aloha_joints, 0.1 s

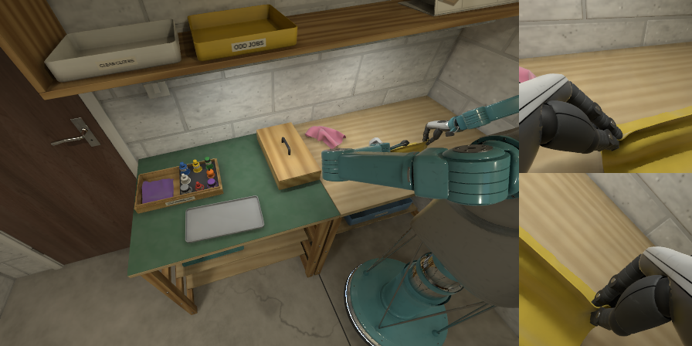R joints 86 52 -122 109 23 -49 94, 474 -252 855, 0 0 -100, 100 0 0, 0, tips 14 41 124, 22 49 125, 5 49 125. L joints 61 27 -98 94 3 -34 125, 476 -31 855, 0 -67 -74, -100 0 0, 0, tips 13 -45 125, 22 -49 125, 3 -51 127. Torso joints 362. Base. Camera -122 677 1609, 65 -14 -75, -27 -96 -6
[1.058, 0.471, -1.710, 1.633, 0.061, -0.586, 2.185, 0.00, 0.013, -0.045, 0.125, 0.022, -0.049, 0.125, 0.003, -0.051, 0.127, 1.497, 0.901, -2.124, 1.904, 0.399, -0.855, 1.648, 0.00, 0.014, 0.041, 0.124, 0.022, 0.049, 0.125, 0.005, 0.049, 0.125, 0.362, 0.000, 0.000, 0.000]

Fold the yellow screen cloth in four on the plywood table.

[1.050, 0.445, -1.707, 1.557, 0.061, -0.539, 2.181, 0.00, 0.018, -0.070, 0.114, 0.019, -0.032, 0.117, 0.005, -0.040, 0.120, 1.472, 0.871, -2.117, 1.834, 0.398, -0.818, 1.646, 0.00, 0.017, 0.066, 0.113, 0.019, 0.033, 0.118, 0.005, 0.042, 0.121, 0.363, 0.000, 0.000, 0.000]
